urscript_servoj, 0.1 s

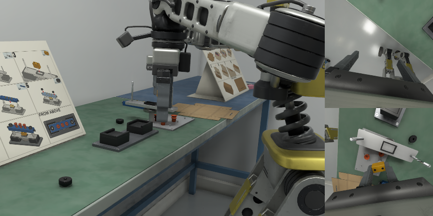R joints 79 63 -76 127 -91 97 -36, 347 -232 107, 0 0 -100, 99 17 0, 33. L joints 90 79 -74 133 101 -102 55, 301 292 166, 0 0 -100, 0 -100 0, 110. Torso joints 405. Base. Camera 255 1020 331, 7 -97 -22, -100 -8 5
servoj([1.3791, 1.0982, -1.3236, 2.2185, -1.5962, 1.6859, -0.6343]) # right
rq_move(179) # right
servoj([1.5630, 1.3857, -1.2839, 2.3258, 1.7653, -1.7743, 0.9604]) # left
rq_move(0) # left
set_torso([0.405])
set_base([0.000, 0.000, 0.0000])

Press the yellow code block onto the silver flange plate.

servoj([1.3575, 1.1528, -1.3241, 2.2487, -1.6076, 1.6657, -0.8213]) # right
rq_move(200) # right
set_base([0.000, 0.000, -0.0001])
